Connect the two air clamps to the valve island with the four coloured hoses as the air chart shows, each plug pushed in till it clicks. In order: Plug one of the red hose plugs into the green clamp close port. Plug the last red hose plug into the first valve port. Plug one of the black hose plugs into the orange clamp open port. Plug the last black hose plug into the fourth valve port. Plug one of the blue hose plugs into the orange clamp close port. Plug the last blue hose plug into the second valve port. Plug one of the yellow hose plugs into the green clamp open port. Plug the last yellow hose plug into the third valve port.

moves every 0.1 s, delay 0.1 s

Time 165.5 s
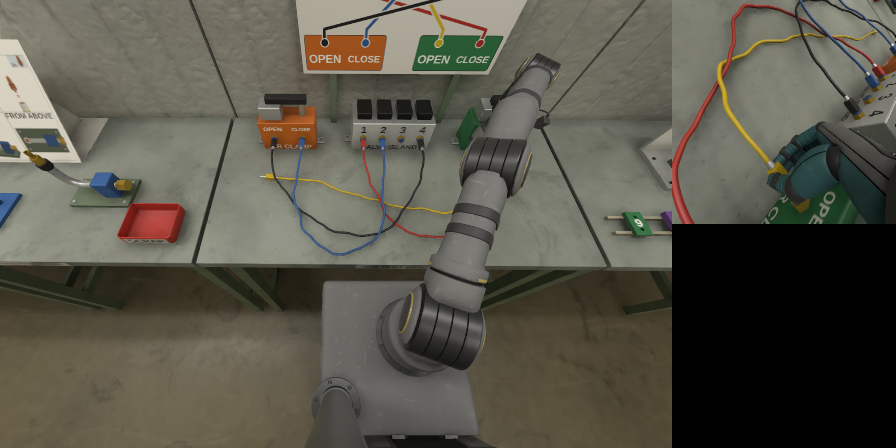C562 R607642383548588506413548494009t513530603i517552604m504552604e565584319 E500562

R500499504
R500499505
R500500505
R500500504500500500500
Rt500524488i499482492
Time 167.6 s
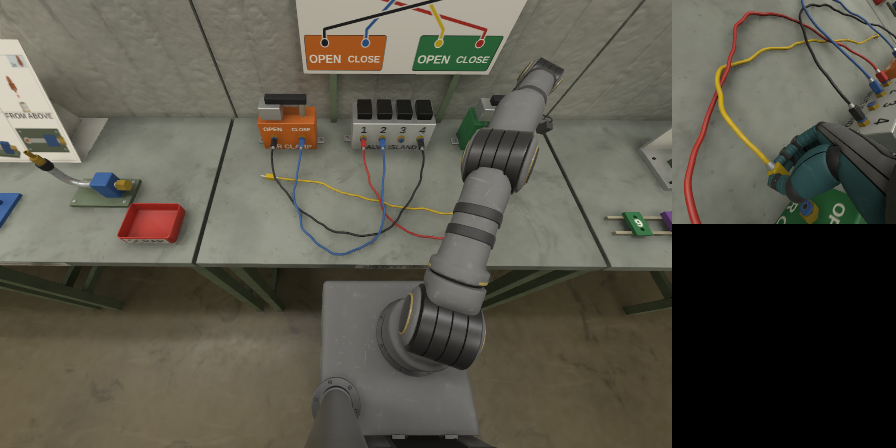C562 R607642378548588506412548494009t512530603i517551604m504552604e563578317 E500562

R500499506503506501500
R500499508503506501500
R500499509
R500500508
R500500506
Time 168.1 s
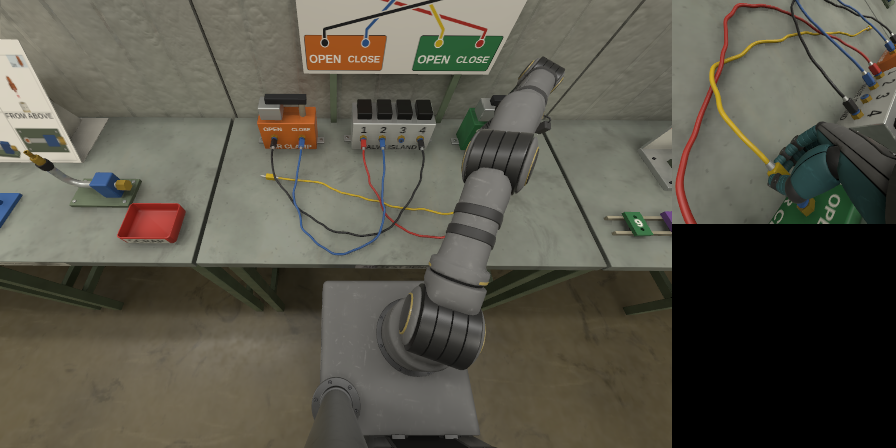C562 R607642381547588505412547500009t512530603i517551604m504552604e564580317 E500562

R500500504t504526487
R500499504
R500500504
R501499504
R500500504
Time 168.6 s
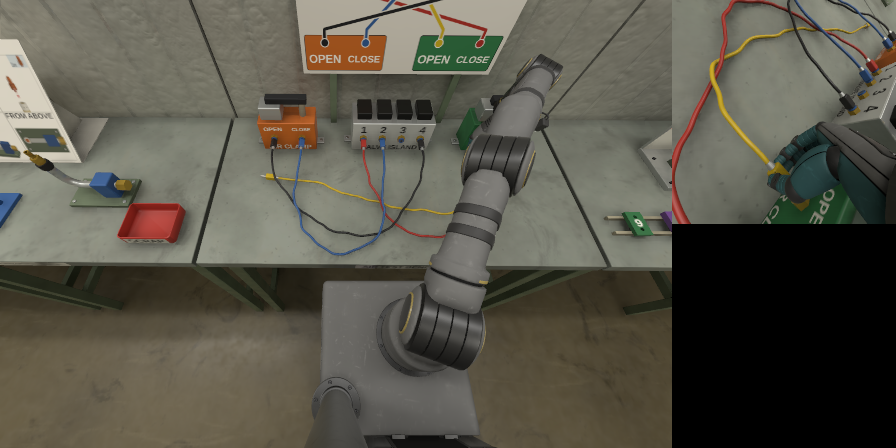C562 R607642383547588505412547500009t512530603i517551604m504552604e565583318 E500562

R500500504
hold
hold
hold
R500500503t504529485i500480491m499489496
R500500505t504530483i500479490
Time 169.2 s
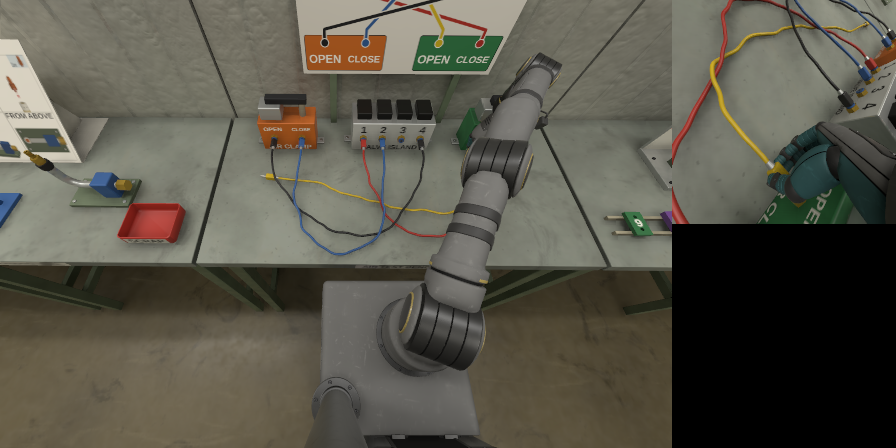C562 R607642384547588505412547500009t513530603i517551604m504552604e566585319 E500562

R500500506m500489495
R500500506t503531483
R500500505
R501500504
R500500505
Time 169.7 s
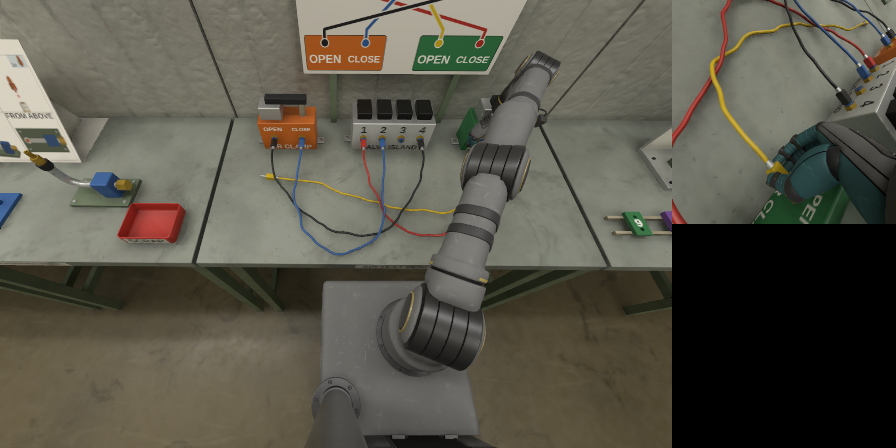C562 R607642386547588505412547500009t514530603i518551604m504552604e567589320 E500562

R500500505
R500500506
R500500507
R500500507e513529502
Re514534500
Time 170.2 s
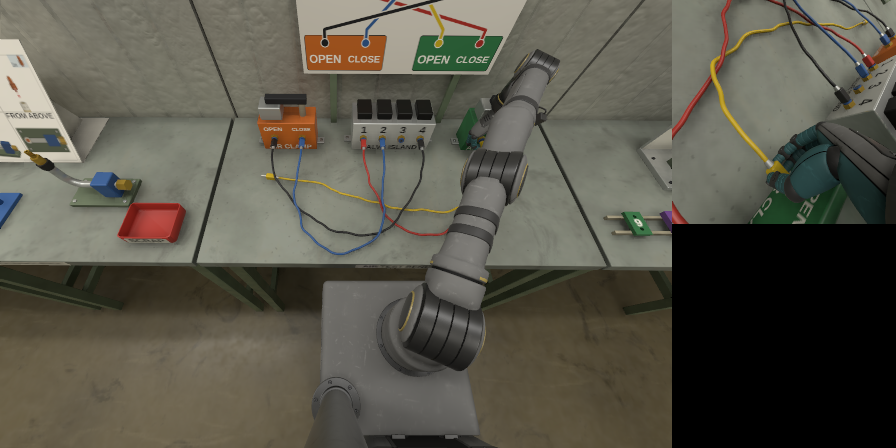C562 R607642387547588505412547500009t514530603i519551604m504552604e570595321 E500562

R500501504
hold
hold
hold
Rt501516493i499489496m500494498
Rt501500500i500499500m500499500
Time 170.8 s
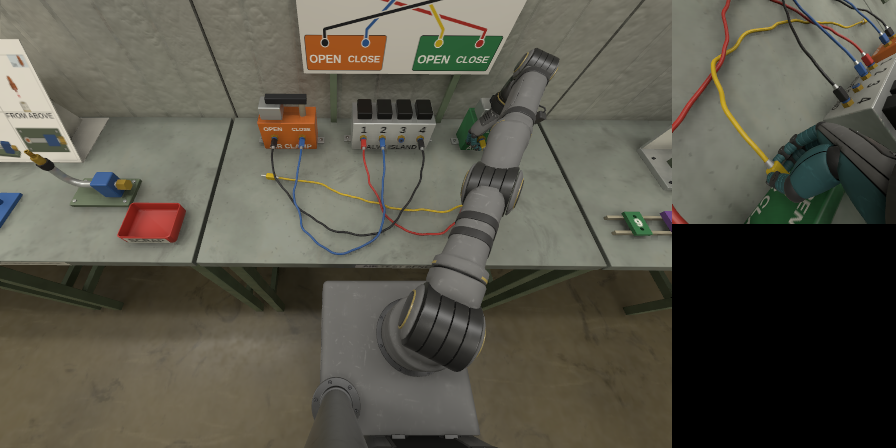C562 R607641388547588505412547500009t514530603i519551604m504552604e573601320 E500562

Rt500499500i500501500m500501500
R500501502t499499500i500502500m500502500
Rt499499500i500502500m500502500
Rt499498500i500503500m500503500
Rt498491500i500506500m500506500
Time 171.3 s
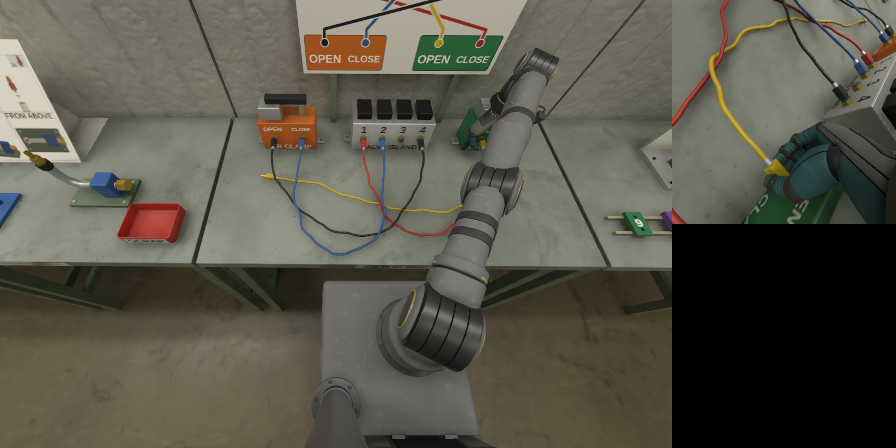C562 R607642388547588505412547500016t515526604i519555605m504555605e572601320 E500562

Rt498490500i499505500m500505500
Rt498493500
hold
R499496500t499500501m500501501e495487502
R496491498500501499500
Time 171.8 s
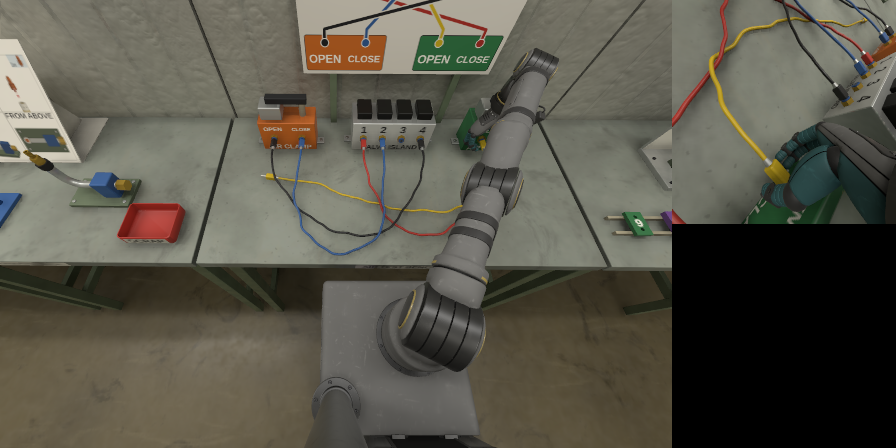C562 R606642388547588505412547500029t513518604i518559605m504560605e572600320 E500562

R493485496
R491483493500502500500
R492480485500505501500
R493477473499512502500
R489477465499518502500
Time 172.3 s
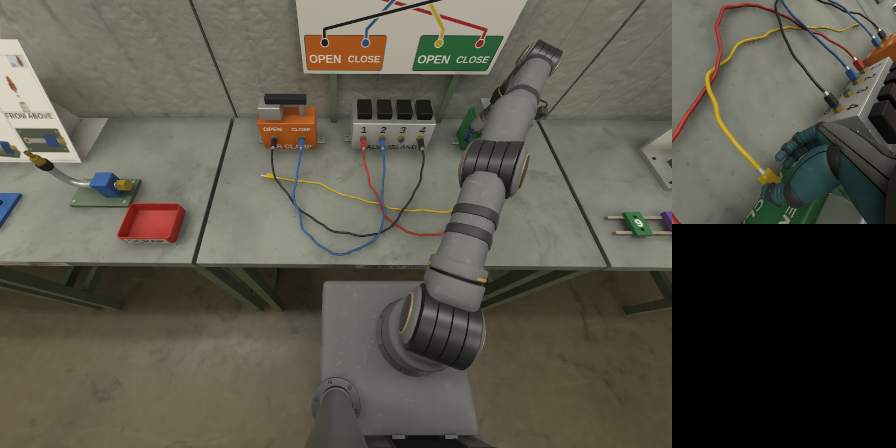C562 R603634382547588501412547507029t512519605i518559605m504560606e563581318 E500562

R482481466499522503500
R472488476499524503500
R463493486498524503500
R456497494498524503500
R453498498498524503500
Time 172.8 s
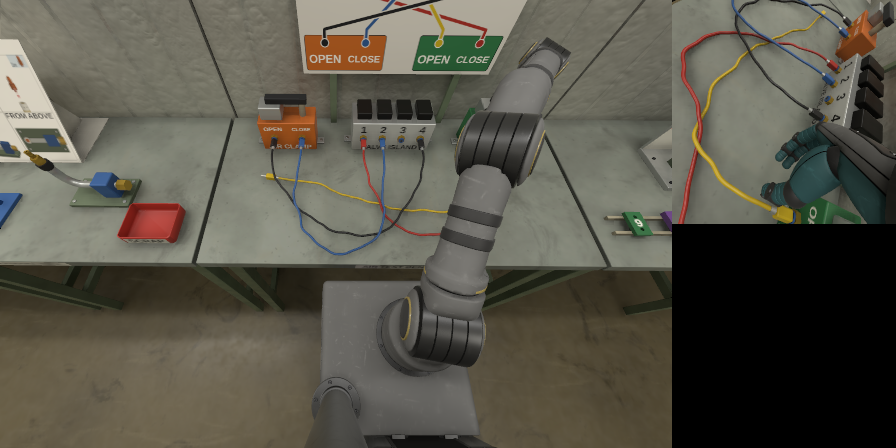C562 R592630373542590486417544533029t512519605i518559605m504560606e552564310 E500562

R452499499499524504500
R452499499499524504500
R452499499499524504500
R452499500499524503500
R451499500499524503500
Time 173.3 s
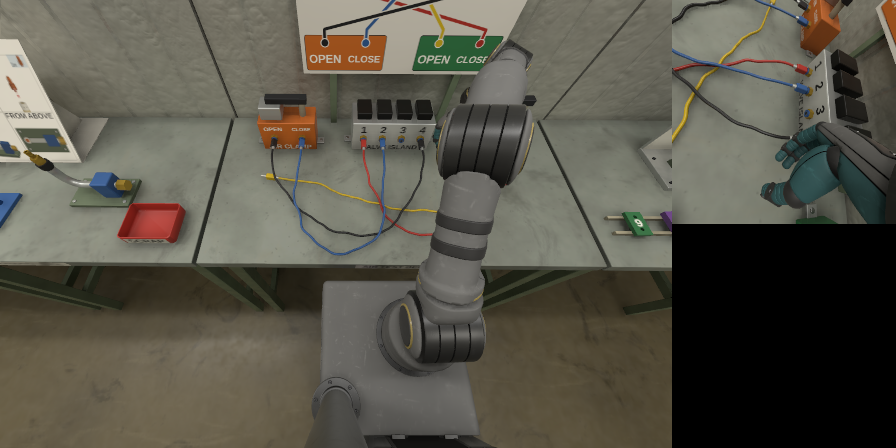C562 R571629372530591472431541560029t512519605i518559605m504560606e543558304 E500562

R450499499500524503500
R448498498500524504500
R446498498501524504500
R443498498501523504500
R440499498502523504500
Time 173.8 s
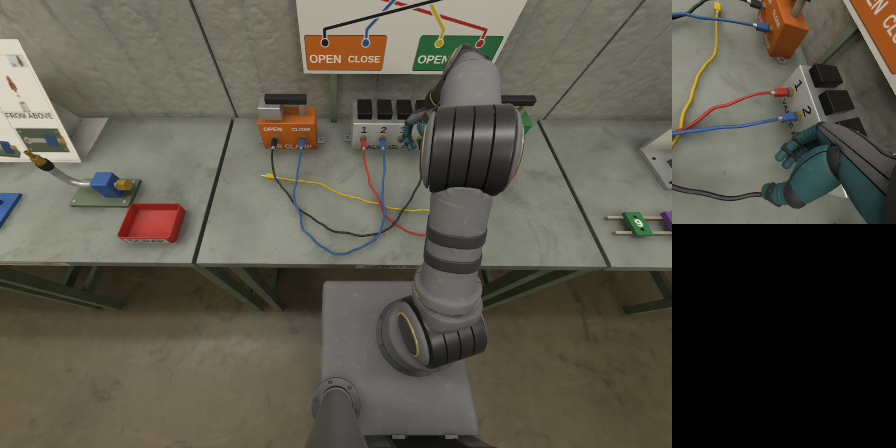C562 R549629372515592465454538580029t512519605i518559605m504560606e535553297 E500562

R437499498503523505500e481491478
R435498497505523505500
R433498496506521505500
R433498496507519505500
R432499496507517505500
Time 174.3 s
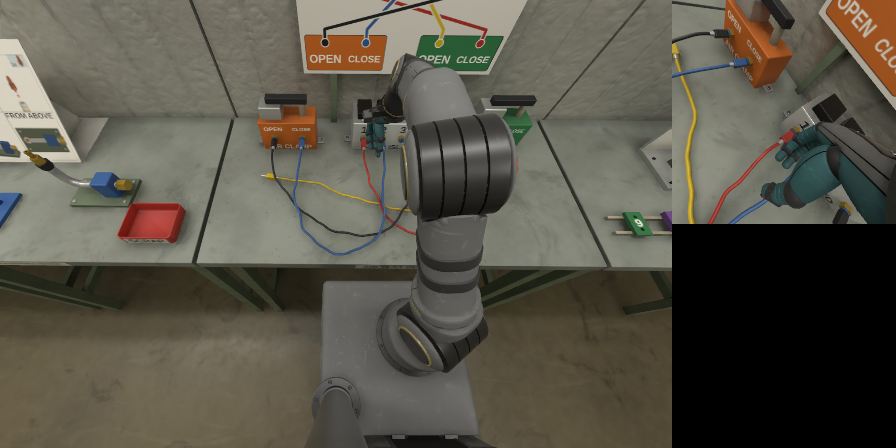C562 R521628370498595469479530593029t512519605i518559605m504560606e528549288 E500562

R432498496508516505500
R431498496509514505500
R431498495510513505500
R431498495511512505500e474504485
R431499495511512504500
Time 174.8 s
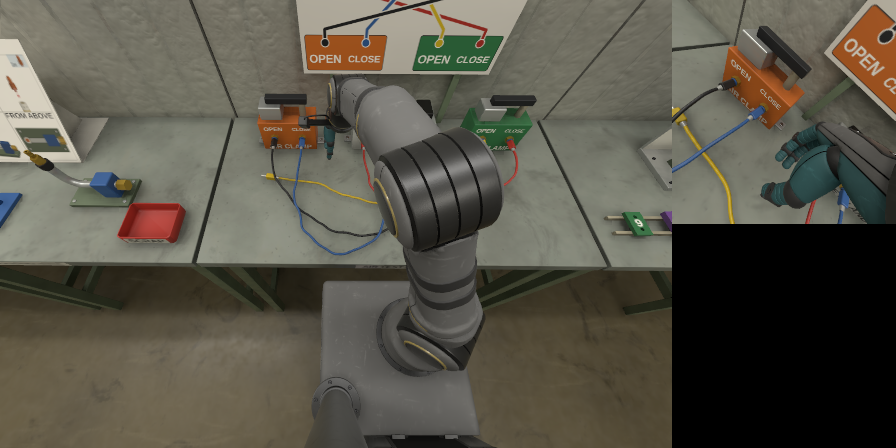C562 R491628369487598483498517598029t512519605i518559605m504560606e521549281 E500562

R433502495512512504500
R437508496512512504500
R449517496510510504500
R465524498508508504500
R483523499505506503500
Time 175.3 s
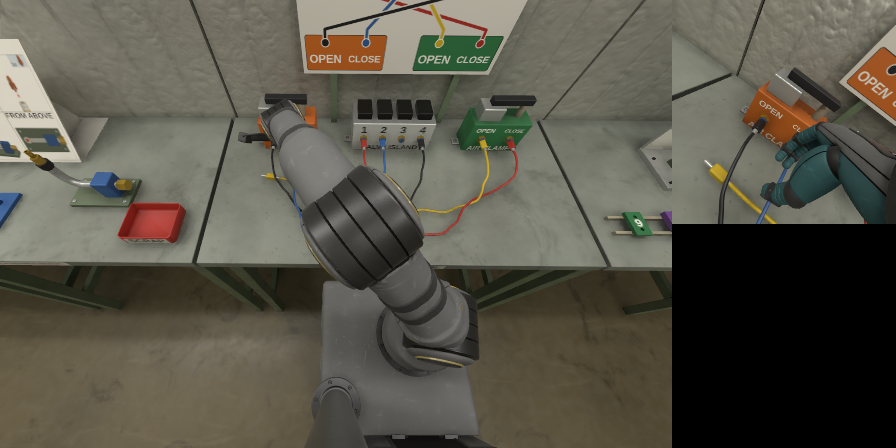C562 R467632368481598500513502599029t512519605i518559605m504560606e506556275 E500562

R494515500
hold
hold
hold
R501501500
R500508497
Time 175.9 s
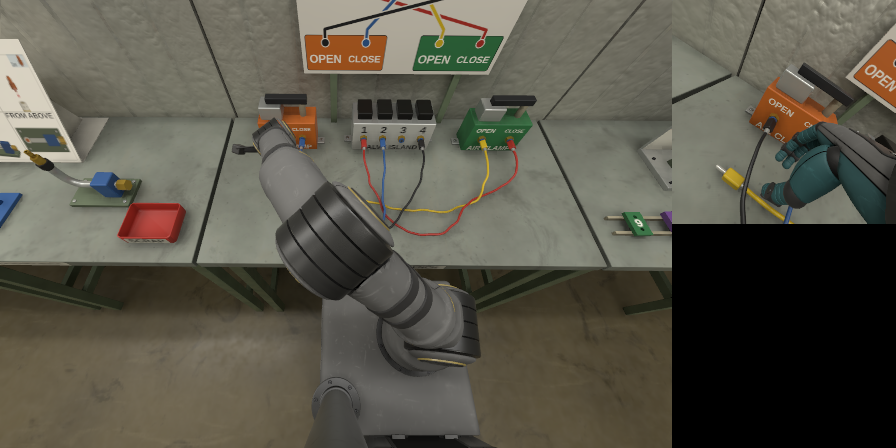C562 R465636368479598503516500599029t512519605i518559605m504560606e502558275 E500562

R499517495500500499500
R497525495
R495529497
R496527499
R496522500
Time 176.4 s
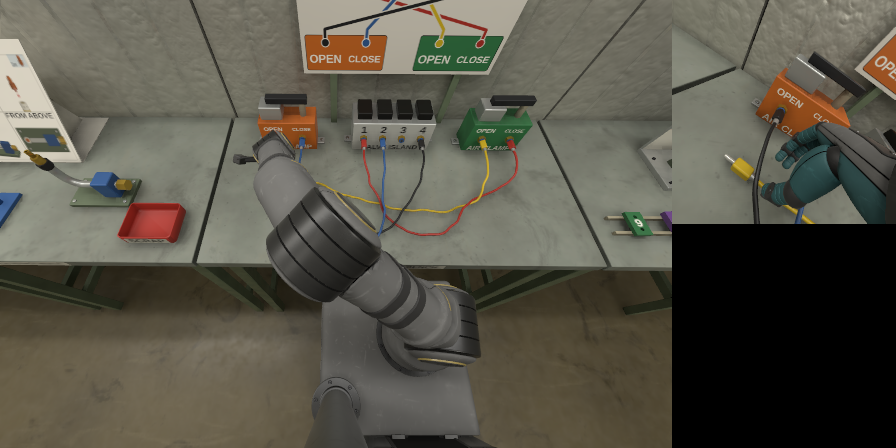C562 R464645366480598503516500599029t512519605i518559605m504560606e498562275 E500562

R498518501
R498515501
R499511501t500499500
hold
R500504500t500497500
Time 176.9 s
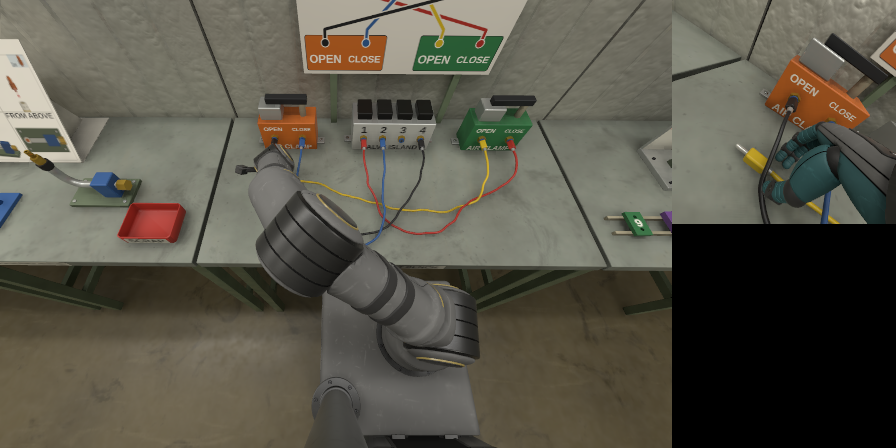C562 R462651366480598503516500599026t513521604i518559605m504560606e496564277 E500562

Rt499496500
hold
Rt499495501
Rt499496501i500501501m500498500
Rt499502501i500497501m500494500
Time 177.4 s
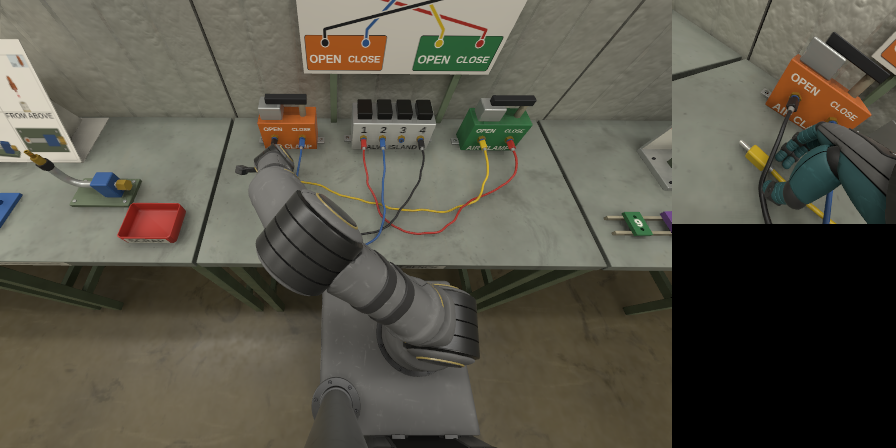C562 R462651366480598503516500599026t513521604i518559605m504560606e496564277 E500562

hold
Rt499503501i500494500m500494500
Rt499504500i500493499m500494499
Rt499504500i500493500m500494500
Rt500505500i500494500m500495500
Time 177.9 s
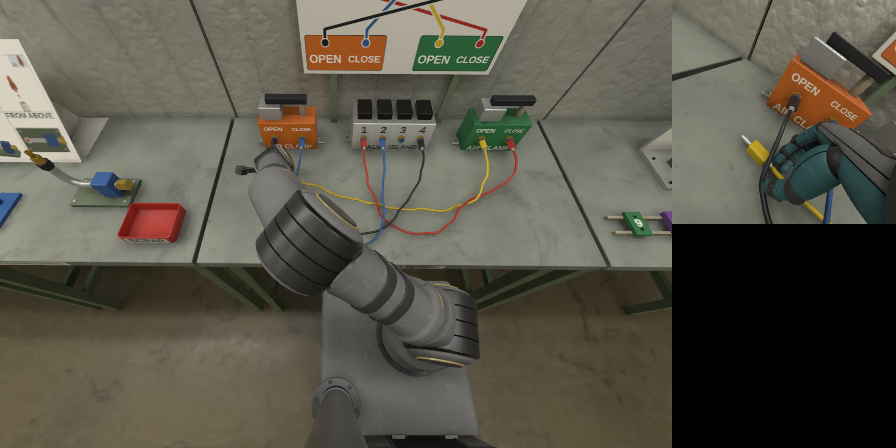C562 R462651366480598503516500599016t513524605i518553605m504552605e496564277 E500562

Rt500505500i500495500m500495500
Rt500506500i500500499m499495500
Rt499508500m499495500
Rt499503499i500502500m500495500
Rm500494500
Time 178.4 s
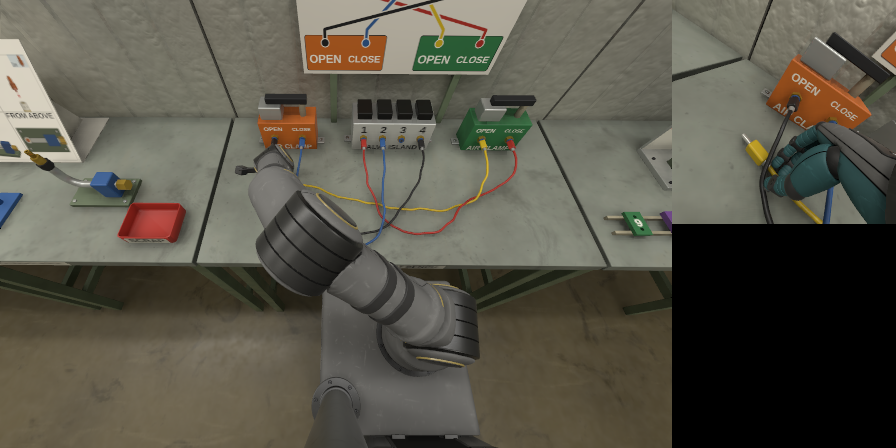C562 R462651366480598503516500599009t513526606i518550605m503545606e496564277 E500562

Rm500494499
R505502500t500510498i499498500m500499499
R511502499t500505499i500499500m500500499
R517501499t499503500i500494500m500497500
R519499498
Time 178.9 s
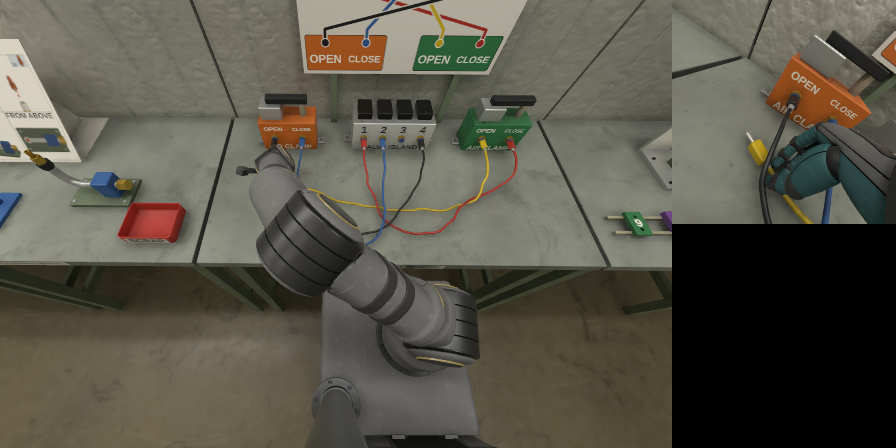C562 R465652366480598503516500599004t513529605i518549606m503541605e497563277 E500562

R516499498i500494500
Rt500502499i500493499
Rt500506498i500497499
Rt500511497i499496498m501497498
hold
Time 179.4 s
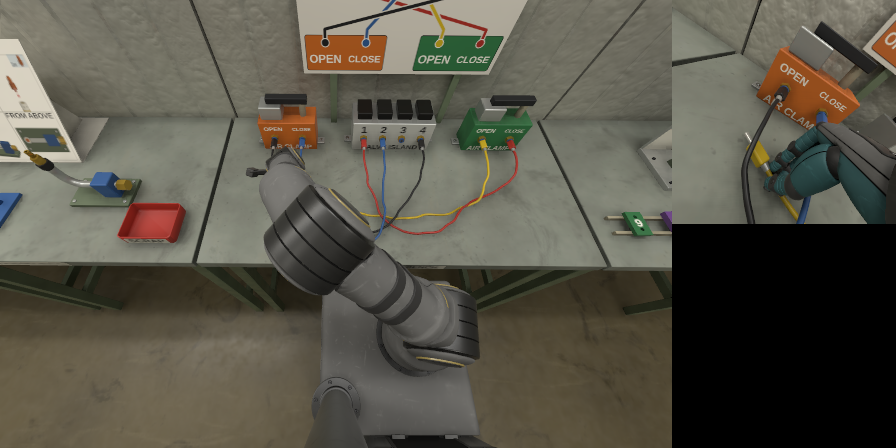C562 R468651365480598503516500599002t513526605i518544606m503538606e499561277 E500562

hold
hold
hold
R501499501
hold
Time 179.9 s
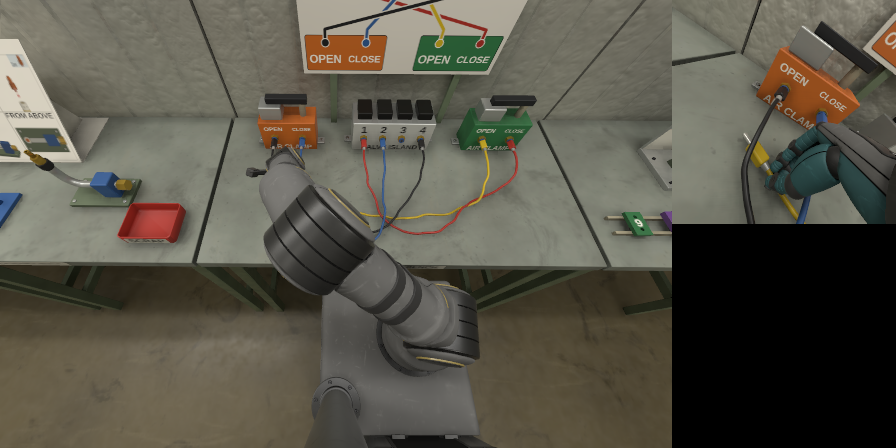C562 R468651365480598503516500599001t513528605i517544605m503539606e499561277 E500562

R502499502
hold
hold
hold
hold
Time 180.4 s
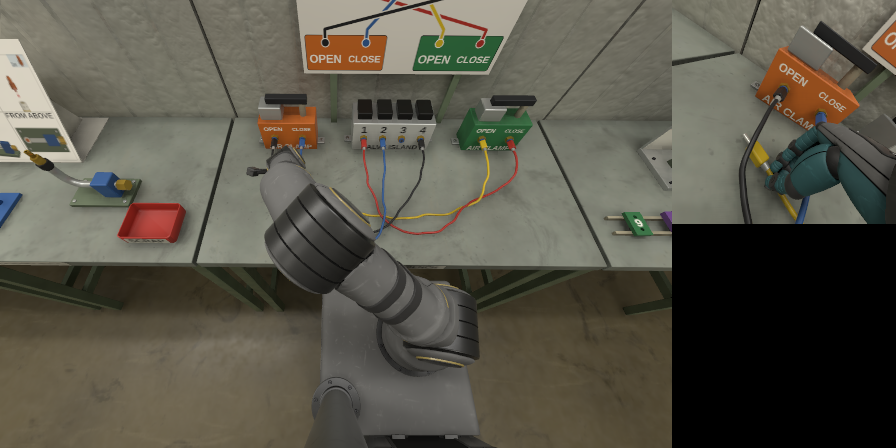C562 R469651365480598503516500599001t513528605i517544605m504539606e499561277 E500562

Rm500497499
Rt500506499i500501500m500502500
Rt500498499i501509501m500513501
Rt500492499i500515500m500518499
Rt499490500i500515500m500515500
Rt499491500i500510500m500512499
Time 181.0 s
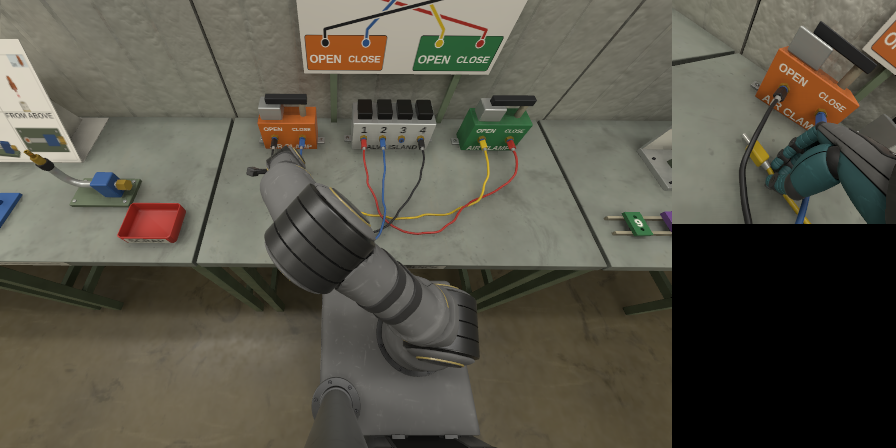C562 R469651365480598503516500599015t513525605i518554606m503552606e499561277 E500562

Rt500496500i500504500m500506500
hold
hold
hold
R501498500
R503490500
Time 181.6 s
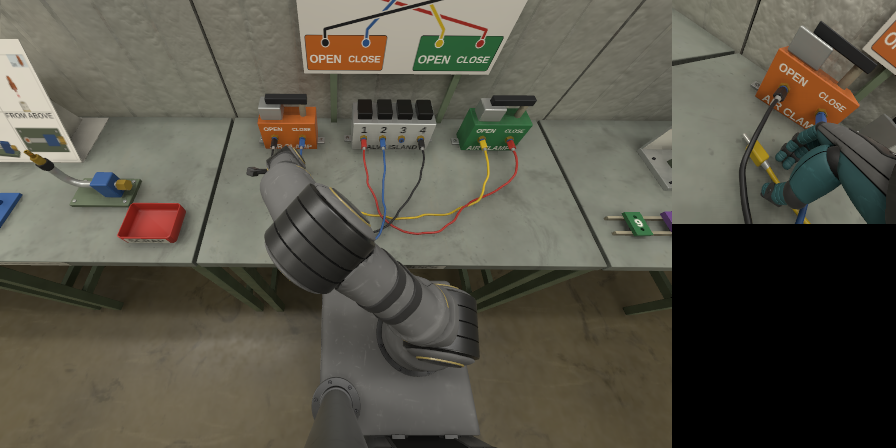C562 R469651365480598503516500599029t513519605i518560605m503560605e499561277 E500562

R504480499
R504471500
R500468500
R493470502
R487474502
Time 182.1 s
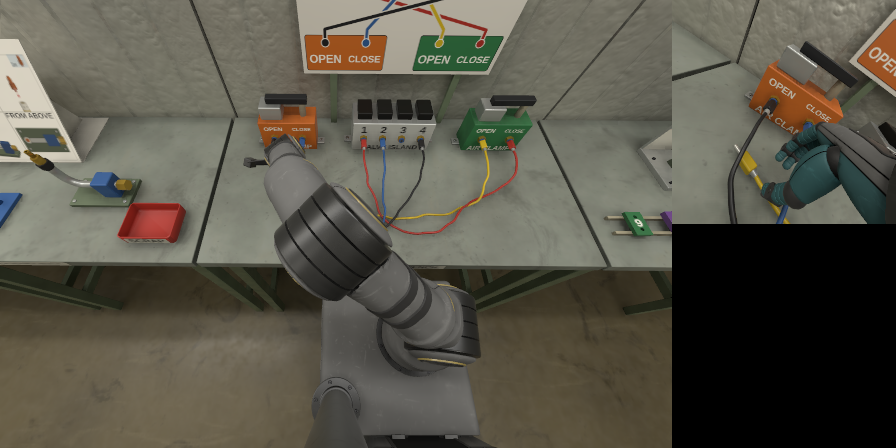C562 R469641365480598503516500599029t513519605i518560605m503560605e502557274 E500562

R489483502
R493491502
hold
hold
R501499500
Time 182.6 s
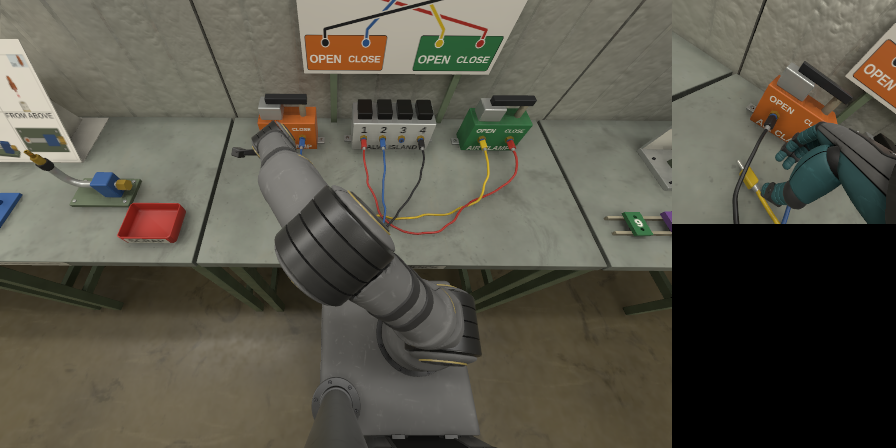C562 R465637366480598503516500599029t513519605i518560605m503560605e502558273 E500562

hold
R501500500500502501500
R500501501500506501500
R499502501500510500500
R498502502500514500500
R498503502501515500500
R498503502501516500500
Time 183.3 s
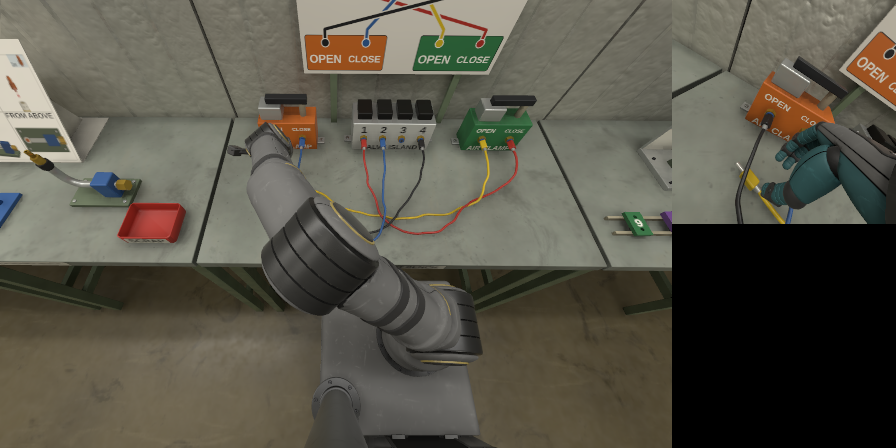C562 R465637366480598506530500596029t513519605i518560605m503560605e497561271 E500562

R497507502500515500500
R496514503500513500500
R495522503500510501500
R495528504
R495529504
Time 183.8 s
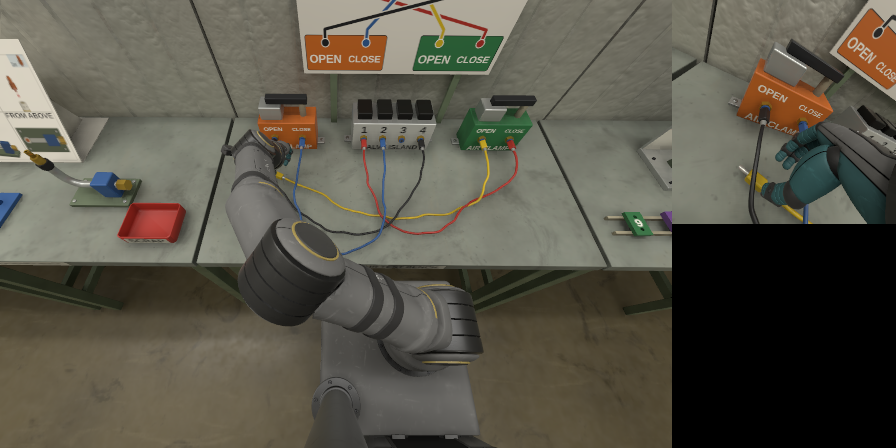C562 R463644367481598510546500589029t513519605i518560605m503560605e490569271 E500562

R496526503
R497520502
R499512501
hold
Rt499498500
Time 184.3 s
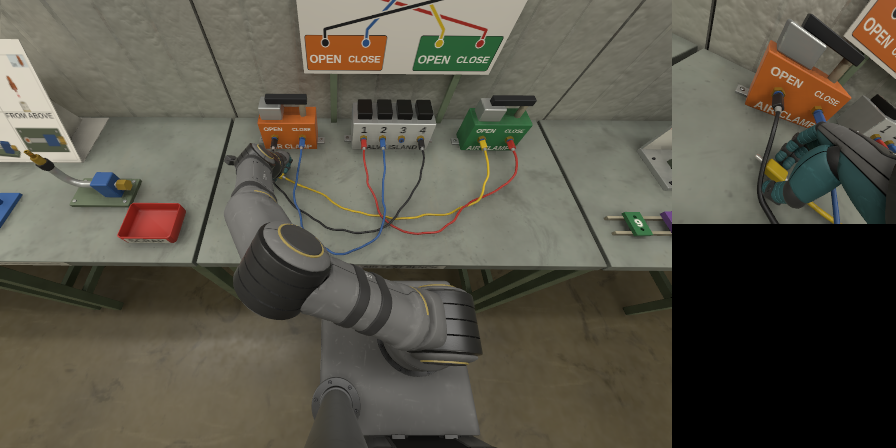C562 R461651368481598510546500589027t514521604i518560605m503560605e487574273 E500562

R500502500t498497500
hold
Rt498500501i500497500m500497500
Rt499506501i500492500m500492500
Rt500502500i500496499m500498499
Rt501514496i500490497m500495498
Rt502527489i499482493m501490496
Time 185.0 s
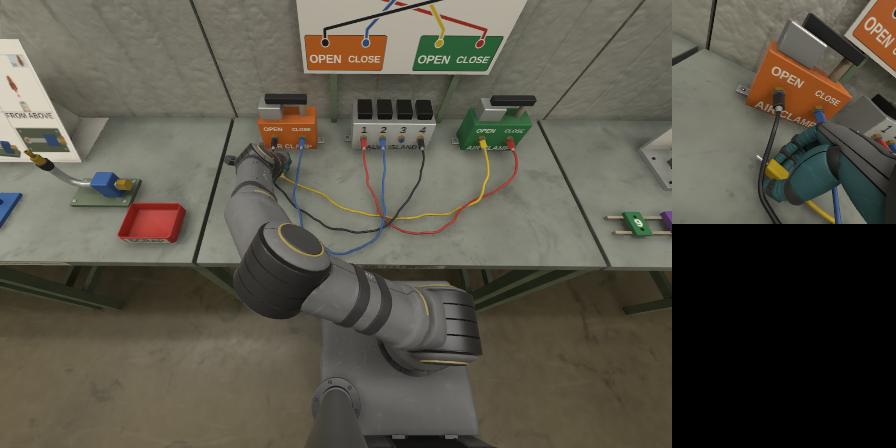C562 R461651368481598510546500589019t514523605i518555605m503555605e487574273 E500562

Rt504536482i499476490m501486495
R502498500
R504488499500501500500t504530484
R508476499500504500500t504531483i499478490m500489495
R514462500500508500500m500488495
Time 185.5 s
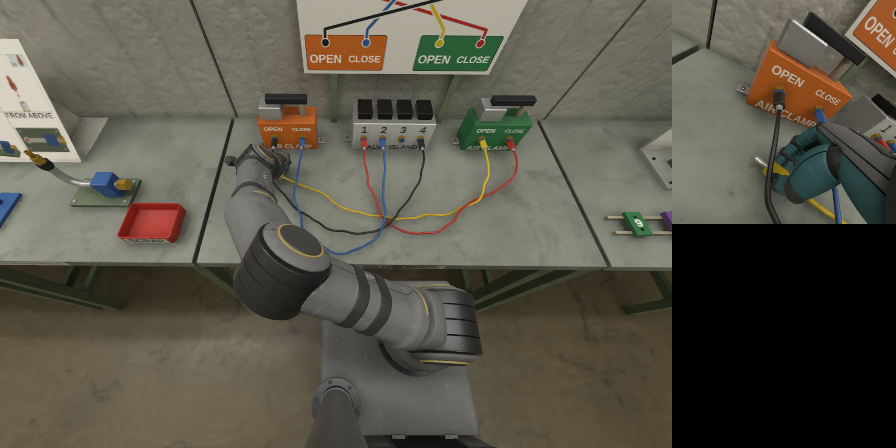C562 R462650368481598510546500589009t514530603i517551604m504552604e488572272 E500562

R521456503500513500500
R536461505500517500500t503529484i498479490e506490494
R551471506500521500500t503528486i498481491m500489495
R564481506499523500500t503526488i498482492m500490496
R570487507499524500500t503525489i496484493
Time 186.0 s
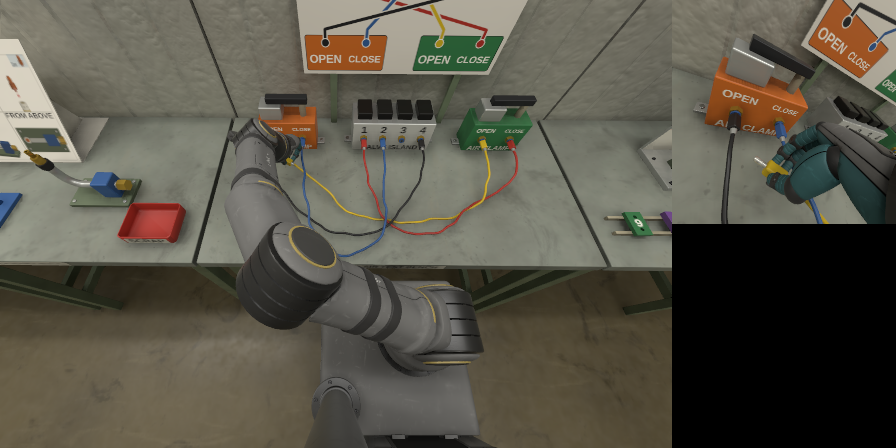C562 R475635369483598514564500577009t514529603i523549604m505552605e492567269 E500562

R572490507499524499500t503523490i494487495m499491496
R573492507500523499500t502522491i496487495
R572493507500523499500t502520492i497487495m500493497
R572494507500523500500t501518493i498487495
R572496507500523500500m501494498
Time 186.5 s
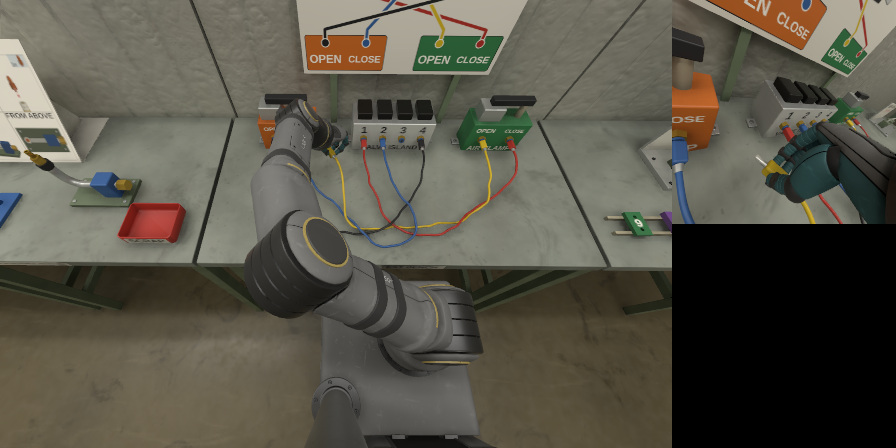C562 R507631373489598519588500548009t514529604i517551605m504551605e494565274 E500562

R572498507500522500500m500495498
R573500508500522500500
R572501508500521500500
R569504509499521500500t501520492
R562508509499520499500
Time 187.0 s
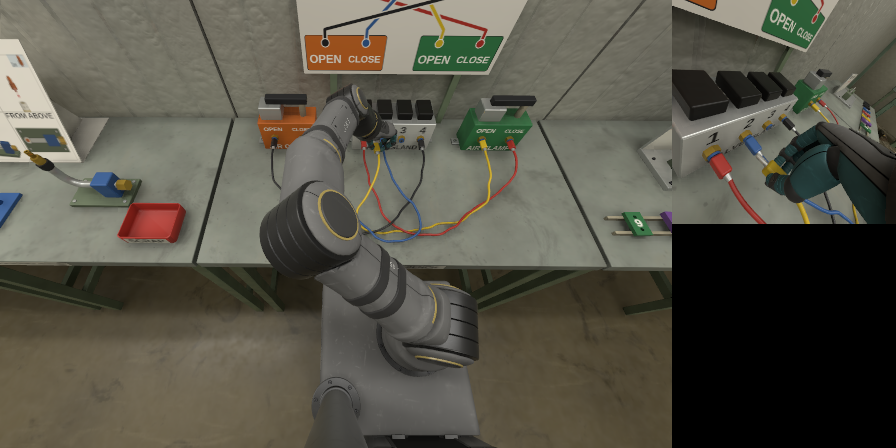C562 R535631376495598521598501521009t514529604i517551605m503551605e497566285 E500562

R545517511500517499500
R527525513500514500500
R512526512500509500500
R505521509500506500500t500519492i500486494
R502513505
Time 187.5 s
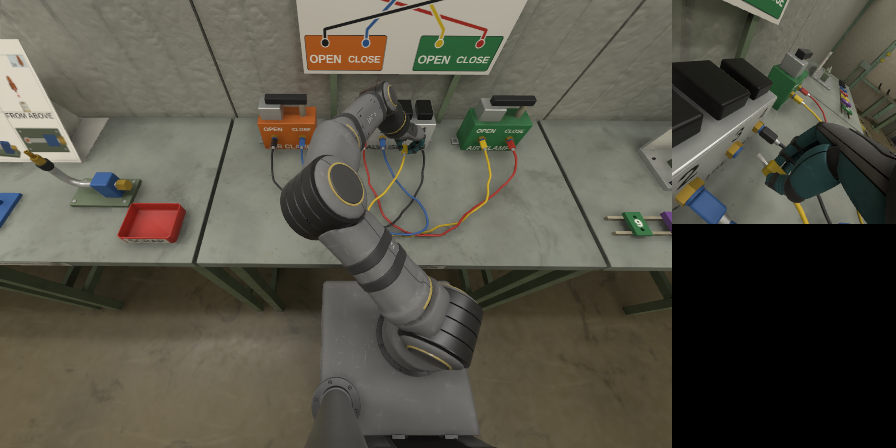C562 R549639380499598520600501499009t514529604i517551605m503551605e499574297 E500562

hold
hold
Rt500521491i500485494m501494497
hold
hold
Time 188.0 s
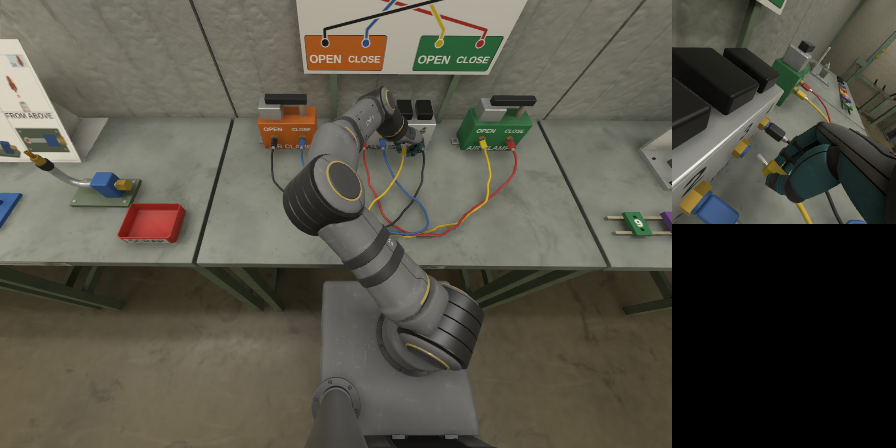C562 R549641381500598521600501497009t514529604i517551605m504551605e498575298 E500562

hold
Rt500522490i500484494
R500499501499499500500
R500498503496496500500
R499498505493493500500
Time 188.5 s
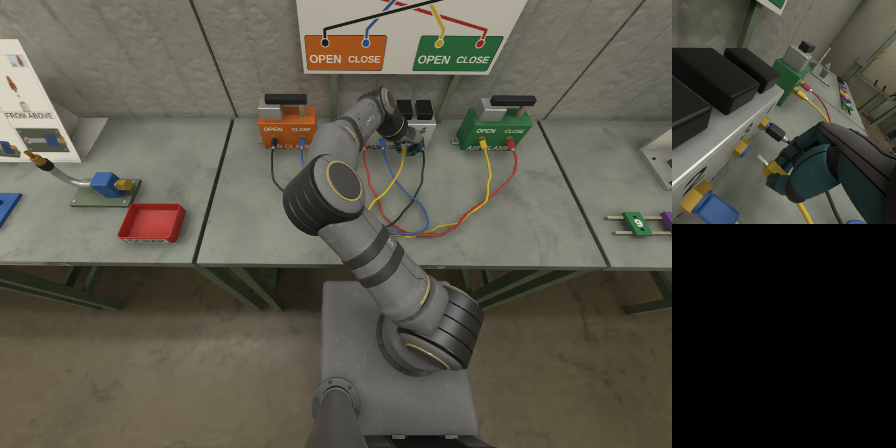C562 R549641382500598520600500499009t513529603i516551605m504551605e499575298 E500562

R500498506491491500500
R500498506492492500500
R500498506t500521491
R500499505
R500500505
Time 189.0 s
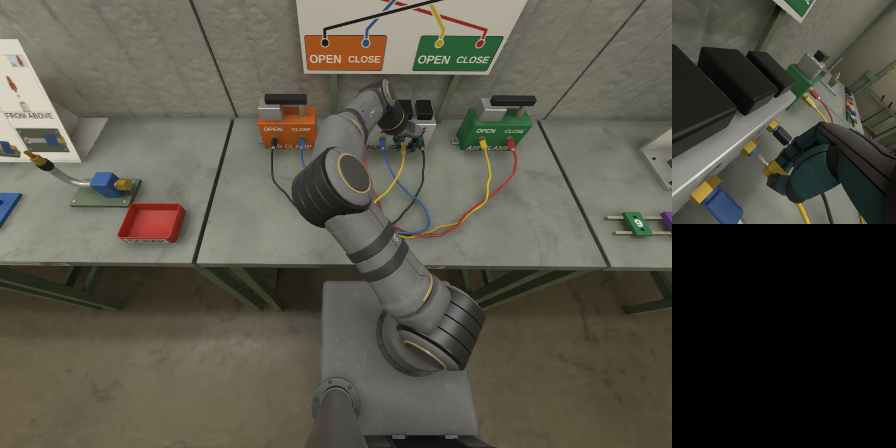C562 R549641384499599510600501508009t512530603i516552605m504551605e501575301 E500562

R501500504
R501500504
R501500504t501520492i501485494
R501500504
R501499505
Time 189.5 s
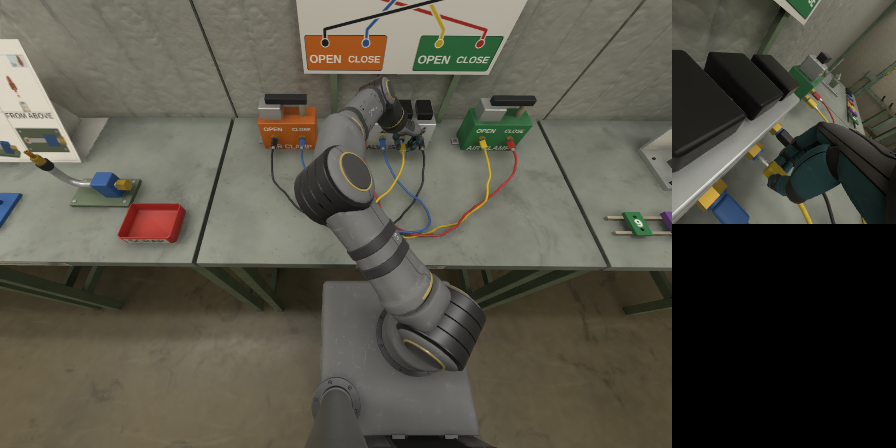C562 R549641385499599510600501508009t511529603i517551605m504552605e502575303 E500562

hold
hold
Rt505519492i500487495m499493497
R499500503
hold
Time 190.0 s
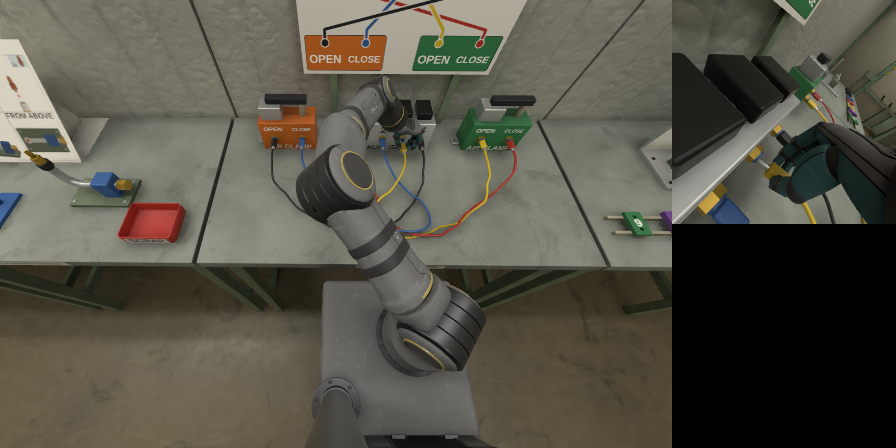C562 R549641386499599510600501507009t510529603i518551605m503552605e502576303 E500562

hold
Rt506519492
R500500502
R500500497
R500500492
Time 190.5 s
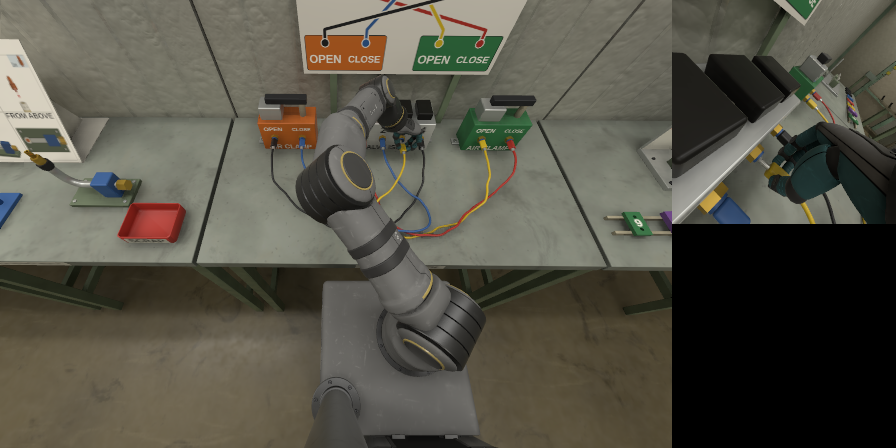C562 R549641385499599510600501508010t511529603i518551605m503552605e502575303 E500562

R500500487
R501500485
hold
R501499496
R501499503
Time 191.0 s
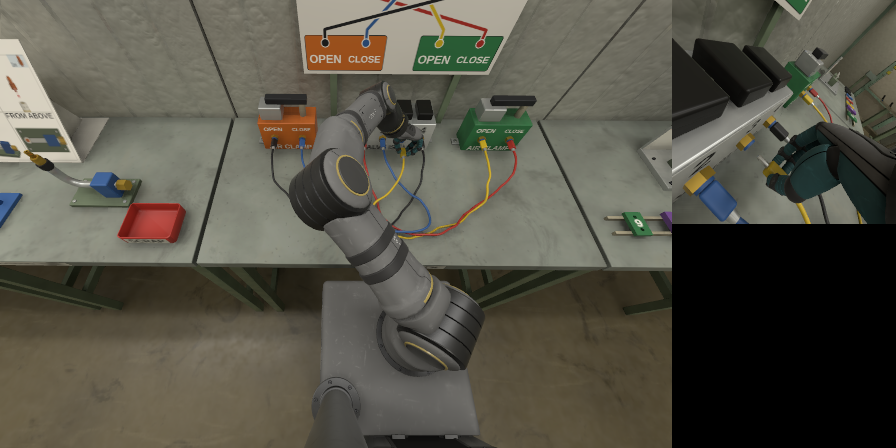C562 R549641381499599511600501508009t513529604i519551605m503551605e501573299 E500562

R501499506
R501500506
Rt503521491i498486494m501495498
hold
hold
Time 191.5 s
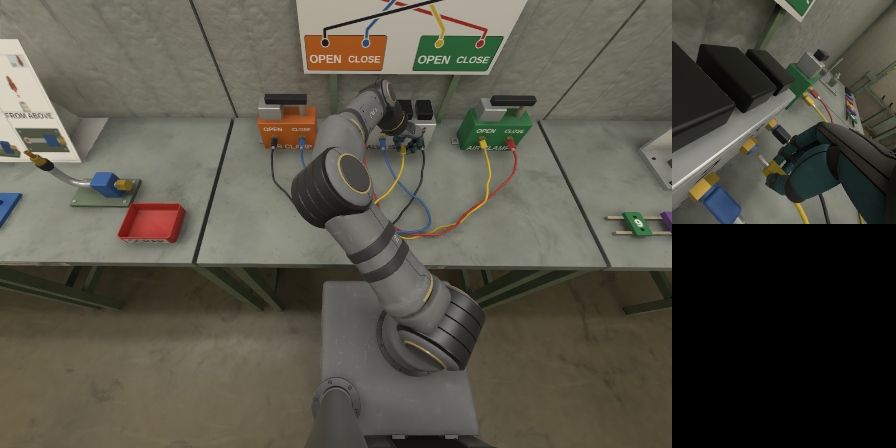C562 R549641383499599510600501508009t514529604i517552605m503551605e501574301 E500562

hold
Rt502522490i500484493m500494498
Ri500483493
R501500501499497500500
R501500503498494501500t501522490
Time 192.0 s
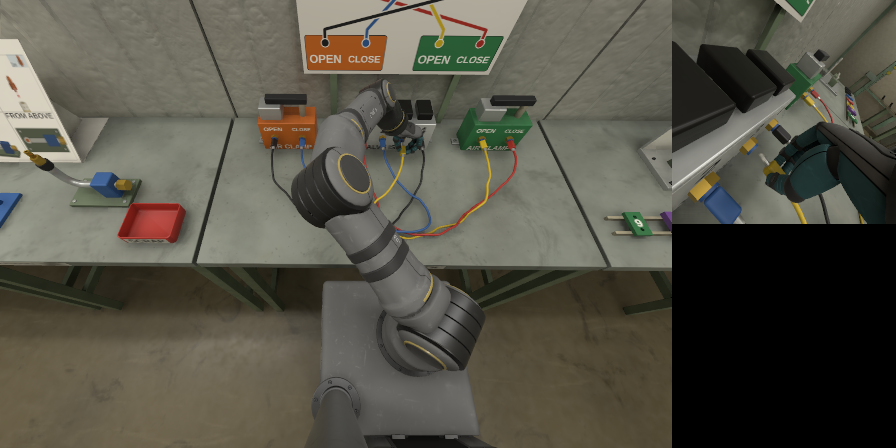C562 R549641383499599510600501508009t514529603i517552605m503551605e501574301 E500562

R501500504498494501500
R501500505
R501500505
R501500504t501521491i500484494
R501500504
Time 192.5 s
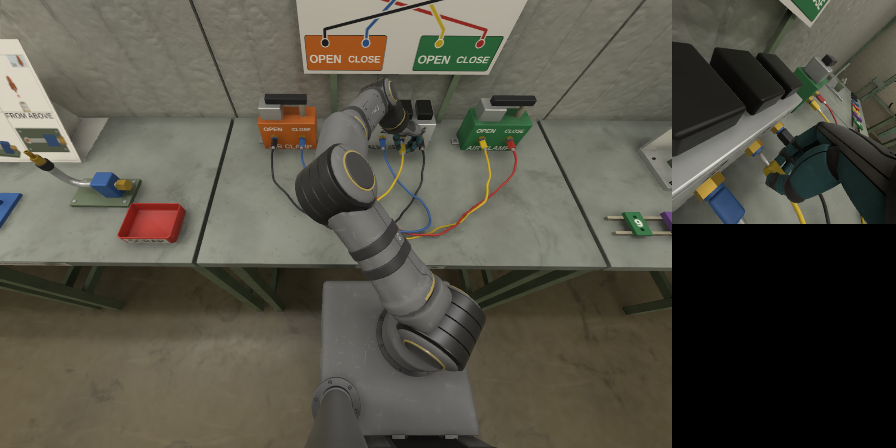C562 R549641384497600508599502514009t514529603i517552605m503551605e503574302 E500562

R501499504
R501499504
R501499504t500520492i500485494m501495498
R500500503t500519492
hold
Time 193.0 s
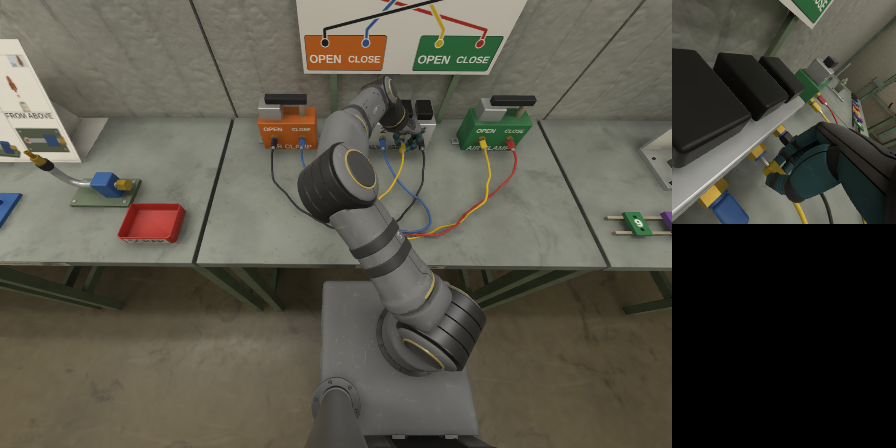C562 R549641386497600508599502513009t514529604i518552605m504551605e503574303 E500562

R500500502m500495498
Rt499518492i499486494
hold
hold
Rt500520491i499485494
hold
